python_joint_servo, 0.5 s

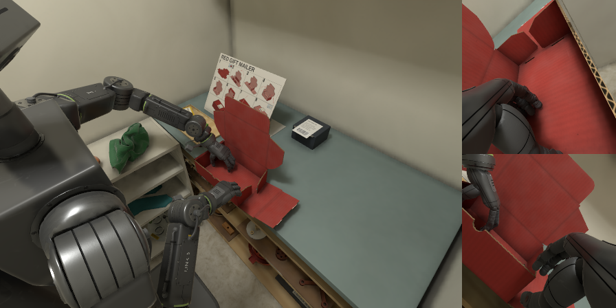R joints -15 17 -36 137 -28 -62 35, 386 -72 870, 41 5 -91, 90 11 41, 30, tips 13 18 104, 17 60 105, 4 61 105, -11 61 102, -23 64 92. L joints 70 42 -103 92 87 -29 -22, 497 97 794, 0 -1 -100, -38 92 -1, 59, tips 14 -3 104, 18 -75 105, 3 -74 105, -11 -77 102, -23 -77 91. Torso joints 731. Base. Camera 124 -425 1488, 45 55 -70, 74 -67 -6
right.servo_j([-0.257, 0.302, -0.623, 2.384, -0.492, -1.085, 0.611])
right.gripper.move(0.030)
right.move_thumb(0.013, 0.018, 0.104)
right.move_index(0.017, 0.060, 0.105)
right.move_middle(0.004, 0.061, 0.105)
right.move_ring(-0.011, 0.061, 0.102)
right.move_little(-0.023, 0.064, 0.092)
left.servo_j([1.223, 0.725, -1.795, 1.603, 1.522, -0.507, -0.381])
left.gripper.move(0.059)
left.move_thumb(0.014, -0.003, 0.104)
left.move_index(0.018, -0.075, 0.105)
left.move_middle(0.003, -0.074, 0.105)
left.move_ring(-0.011, -0.077, 0.102)
left.move_little(-0.023, -0.077, 0.091)
torso.move(0.731)
base.move(0.000, 0.000, 0.000)

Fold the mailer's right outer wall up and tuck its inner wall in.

right.servo_j([-0.615, 0.270, -0.446, 2.125, -1.638, -0.520, 1.628])
right.gripper.move(0.031)
right.move_index(0.017, 0.061, 0.105)
left.servo_j([1.208, 0.716, -1.798, 1.585, 1.531, -0.500, -0.403])
left.gripper.move(0.060)
left.move_thumb(0.013, -0.004, 0.104)
left.move_index(0.018, -0.076, 0.105)
left.move_middle(0.003, -0.076, 0.105)
left.move_little(-0.023, -0.078, 0.091)
